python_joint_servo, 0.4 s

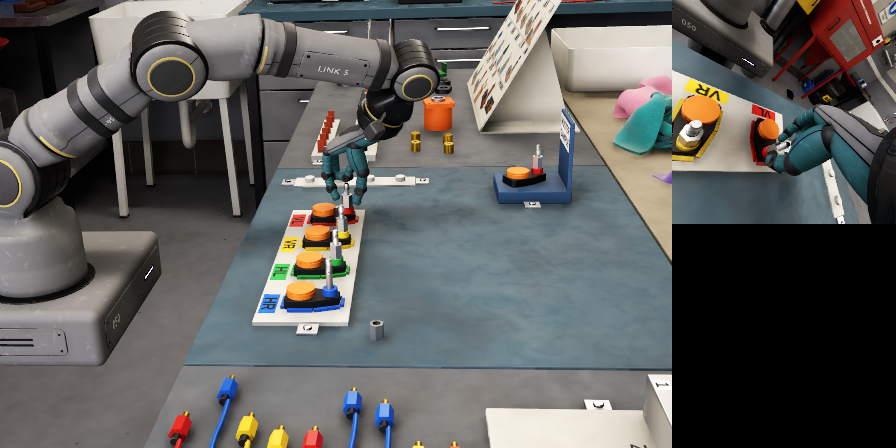R joints 7 50 32 60 4 99 -128, 476 136 45, 0 0 -100, -85 53 0, 13, tips 13 21 104, 13 58 105, 6 36 62. Torso joints 470. Base. Camera 574 -1055 469, -9 93 -37, 100 8 -4
arm.servo_j([0.123, 0.872, 0.559, 1.045, 0.078, 1.729, -2.234])
arm.gripper.move(0.013)
arm.move_thumb(0.013, 0.021, 0.104)
arm.move_index(0.013, 0.058, 0.105)
arm.move_middle(0.006, 0.036, 0.062)
torso.move(0.470)
base.move(0.000, 0.000, 0.000)

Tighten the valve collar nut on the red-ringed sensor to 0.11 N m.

arm.servo_j([0.123, 0.871, 0.559, 1.046, 0.078, 1.729, -2.234])
arm.gripper.move(0.009)
arm.move_thumb(0.013, 0.026, 0.104)
arm.move_index(0.013, 0.054, 0.105)
arm.move_middle(0.006, 0.037, 0.062)
